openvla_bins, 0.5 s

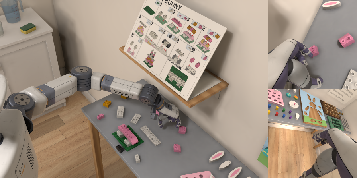R -25 438 888, 0 75 66, 100 -4 4, 96, tips 15 -12 123, 21 106 124, 4 106 125, -13 107 122, -28 104 102. L 167 172 1455, -1 70 71, -100 -1 0, 40, tips 15 -9 124, 15 -84 125, 7 -44 74, -10 -40 66, -21 -39 59. Base. Camera 1944, 0 -75 -66

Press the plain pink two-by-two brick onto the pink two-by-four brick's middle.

128 128 128 128 128 128 255 128 128 128 128 128 128 128 128 128 128 128 128 128 128 128 174 127 131 117 149 147 106 128 128 128 128 128 128 128 128 128 128 128 128 128 128 128 128 128 128
